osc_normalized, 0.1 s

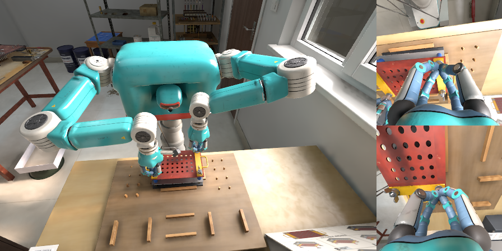R 393 -77 118, 0 -1 -100, 62 -79 1, 0, tips 0 -4 119, 9 0 123, 0 8 123, -9 0 123. L 303 98 117, 0 0 -100, -59 81 0, 3, tips 0 7 122, 10 0 122, 0 -9 122, -9 0 122. Base. Camera 767 -1 671, -73 10 -67, 12 99 1

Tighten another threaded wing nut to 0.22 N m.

[0.000, 0.000, 0.000, 0.000, 0.000, 0.000, 1.00, 0.000, 0.000, 0.000, 0.000, 0.000, 0.000, 0.000, 0.000, 0.000, 0.000, 0.000, 0.000, 0.000, 0.000, 0.000, 0.003, 0.000, -0.034, 1.00, 0.000, 0.000, 0.000, 0.000, 0.000, 0.000, 0.000, 0.000, 0.000, 0.000, 0.000, 0.000, 0.000, 0.000, 0.000]
